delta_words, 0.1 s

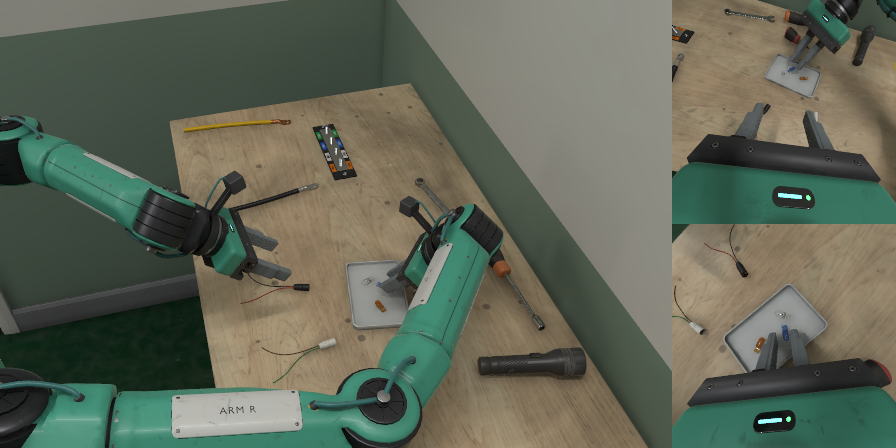R 92 910 816, -54 80 27, 44 -1 90, 20. L -102 808 772, 69 67 27, 36 1 -93, 60. Camera 944, 0 69 73, 100 1 0

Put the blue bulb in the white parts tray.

R right 14 up 32 near 18 open 40 L right 0 tipaway 0
